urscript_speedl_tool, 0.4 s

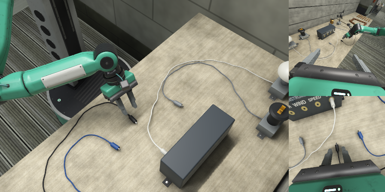R -63 854 498, 29 89 -34, -75 0 -66, 32. L 124 585 907, -18 50 -85, -98 -3 19, 110. Camera 932, -1 84 54, 100 1 0

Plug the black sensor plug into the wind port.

speedl(in_tool([-0.041, -0.003, -0.005, -0.01, 0.00, 0.00]), a=5) # right
rq_move(180) # right
speedl(in_tool([0.000, 0.000, 0.000, 0.00, 0.00, 0.00]), a=5) # left
rq_move(0) # left
